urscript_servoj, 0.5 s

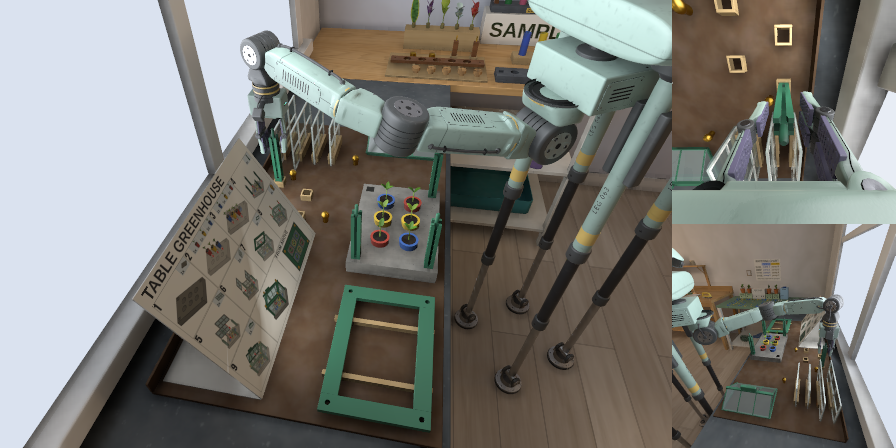R joints -1 102 81 57 -95 -104 64, 799 -299 141, 0 0 -100, 86 -51 0, 40. Torso joints 618. Base. Camera 939 649 750, -22 -69 -69, -95 33 -2
servoj([-0.0241, 1.7813, 1.4167, 0.9881, -1.6639, -1.8107, 1.1153])
rq_move(171)
set_torso([0.618])
set_base([0.000, 0.000, 0.0000])

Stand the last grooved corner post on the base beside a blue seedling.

servoj([-0.0257, 1.7788, 1.4167, 0.9906, -1.6624, -1.8095, 1.1146])
rq_move(255)
